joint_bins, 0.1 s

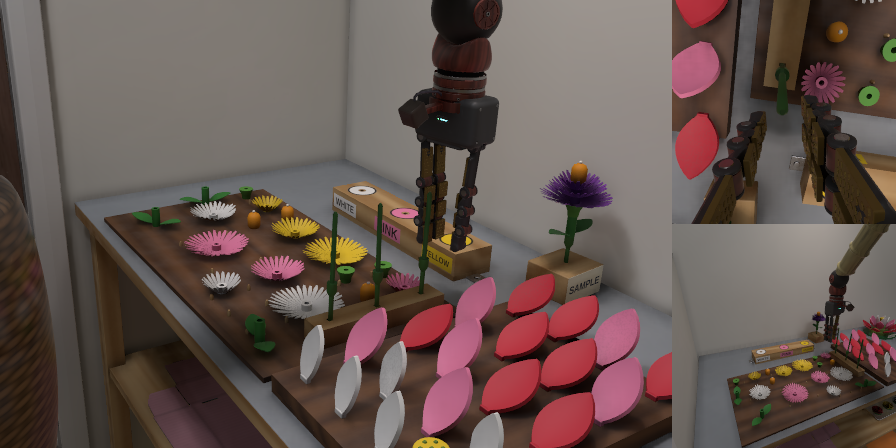R joints 27 40 23 76 0 42 -18, 629 -297 111, -1 1 -100, 15 99 1, 32. Torso joints 267. Camera -208 -734 489, 75 55 -37, 60 -80 3

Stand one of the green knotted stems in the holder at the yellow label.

128 128 129 128 128 127 128 62 128
